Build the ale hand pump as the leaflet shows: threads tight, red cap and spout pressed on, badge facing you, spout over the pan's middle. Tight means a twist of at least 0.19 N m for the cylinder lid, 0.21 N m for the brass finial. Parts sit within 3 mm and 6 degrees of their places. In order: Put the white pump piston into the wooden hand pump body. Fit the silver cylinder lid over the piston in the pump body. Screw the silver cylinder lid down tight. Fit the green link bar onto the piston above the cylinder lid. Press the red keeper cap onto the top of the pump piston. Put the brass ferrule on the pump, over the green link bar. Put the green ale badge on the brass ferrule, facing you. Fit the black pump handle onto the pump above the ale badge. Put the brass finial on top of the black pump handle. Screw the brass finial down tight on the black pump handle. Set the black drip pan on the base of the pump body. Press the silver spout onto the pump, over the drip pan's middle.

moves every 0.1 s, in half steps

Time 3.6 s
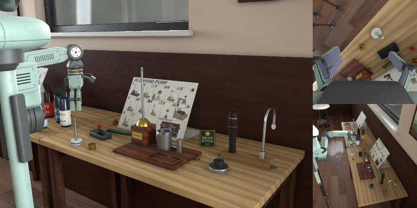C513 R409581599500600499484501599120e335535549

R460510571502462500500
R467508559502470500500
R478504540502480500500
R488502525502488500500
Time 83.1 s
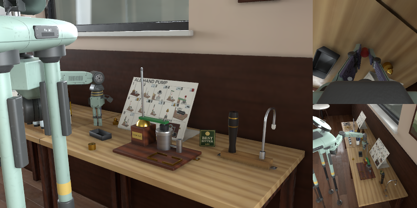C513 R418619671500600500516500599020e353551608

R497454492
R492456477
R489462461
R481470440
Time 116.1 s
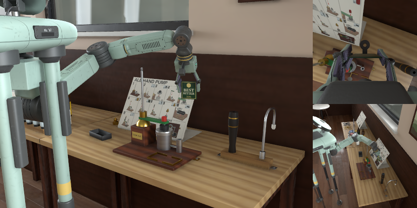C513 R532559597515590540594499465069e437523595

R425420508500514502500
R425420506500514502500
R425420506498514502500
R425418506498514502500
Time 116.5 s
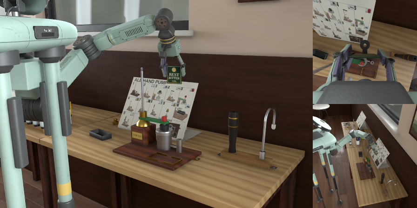C513 R516541599520590538589499455069e422516599

R425422508500514502500
R425426506500514502500
R423432505500514500500
R423448505500514500500
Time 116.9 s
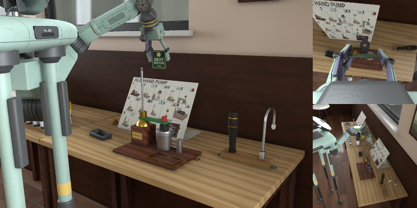C513 R500525600523590536584500446069e408511600

R425466508500512502500e440506515
R433486508498510502500
R443500507498508502500
R460508503500506502500
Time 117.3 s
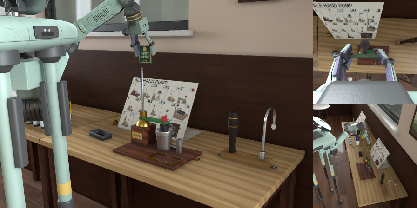C513 R486521601526590534579500439069e396513603

R474510502500504502500
R488508501
hold
hold
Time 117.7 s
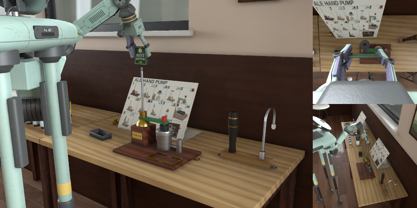C513 R482522601526591533578500438069e393514604

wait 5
R498502498
R494502495
R493504493500500498500
R493504493
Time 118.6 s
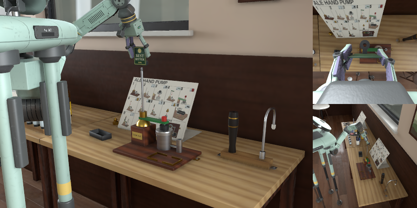C513 R481523600526591533578500438069e392514604

R493504493
R493504493
R493504493
R493504493
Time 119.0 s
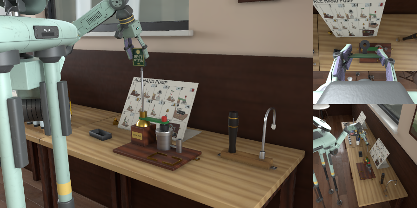C513 R480524599527590533578500438069e391515604

R493504493
R495506494
R496506496
R498508498
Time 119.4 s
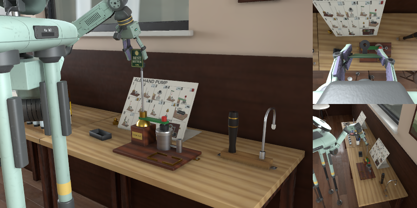C513 R479525597527590533578500438069e390515605

R498510498
R498510500
R500508500
R500506500
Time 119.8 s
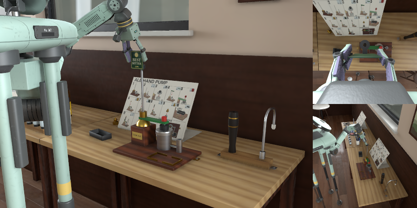C513 R478527597527590533578500438069e389516605

hold
hold
hold
R500508500
R500522500
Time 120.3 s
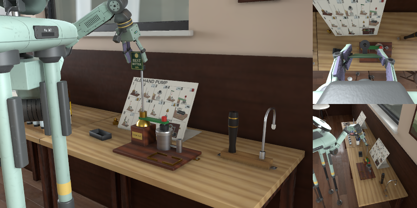C513 R478528597527590533578500438069e389517606

R500540500
R500556500
R500572500
R500580500
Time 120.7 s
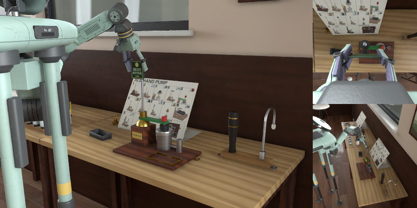C513 R478539597527590534578500438069e386522608

R500580500
R500580500e492542517
R500584500e492546517
R500582500
